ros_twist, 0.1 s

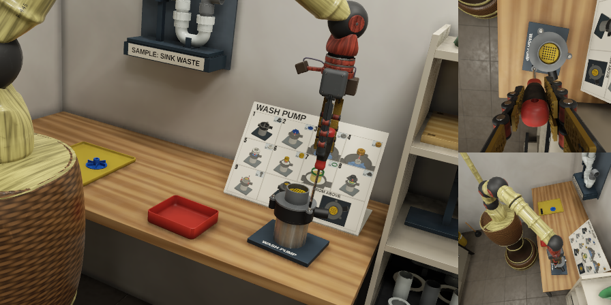R 452 -565 299, 0 1 -100, 100 3 0, 30. Base. Camera -635 -738 666, 88 32 -36, 38 -92 11

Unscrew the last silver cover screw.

twist: {linear: {x: -0.014, y: -0.003, z: -0.003}, angular: {x: -0.06, y: 0.06, z: -2.20}}
gripper: {position: 0.021}
cmd_vel: {linear: {x: 0.000, y: 0.000}, angular: {z: 0.00}}
